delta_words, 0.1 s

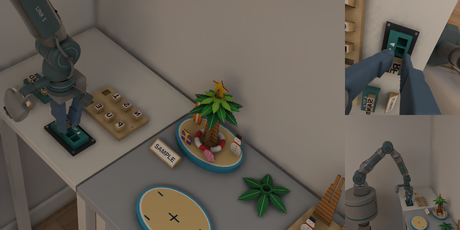R -178 1061 973, 0 100 0, -72 0 -70, 18. Camera 1928, 6 71 70, 100 -9 0

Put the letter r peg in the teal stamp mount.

R right 1 down 2 tipaway 0 close 18
